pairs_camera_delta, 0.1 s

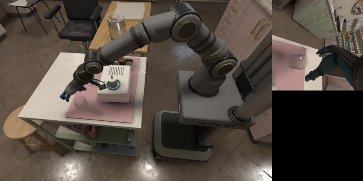R -272 16 617, -25 26 93, -79 50 -35, 74, tips 12 -5 105, 20 82 106, 5 83 106. Base. Camera 619, -1 -60 -80

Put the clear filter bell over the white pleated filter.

position x=-4 y=+10 z=+9 rotation rx=+0.2 ry=-0.2 rz=+0.8 grip=+1 index index_x=+0 index_y=+0 index_z=+0 middle middle_x=+0 middle_y=+0 middle_z=+0 | base forward=+0 left=+0 turn_left=+0.0
